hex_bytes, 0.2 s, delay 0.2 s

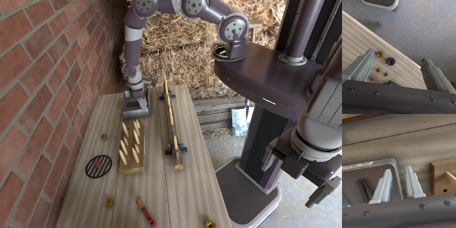R -194 603 751, 8 100 2, 12 1 -99, 27. L 225 409 207, 0 100 0, 56 0 -83, 94. Base. Camera 684, -6 67 74, 100 9 0

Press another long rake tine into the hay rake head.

81AA5680D8067B5800B707FF804801800800800000800800800
